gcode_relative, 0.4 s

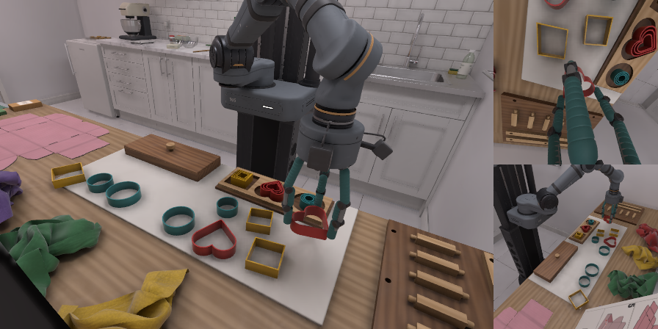R 483 367 91, 1 1 -100, -44 -90 -1, 82. Camera 901 440 437, -76 -41 -50, -49 87 4

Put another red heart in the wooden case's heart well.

G91 G1 X-33.3 Y-37.0 Z-0.4 A-0.1 B-0.5 C29.4 S78.0
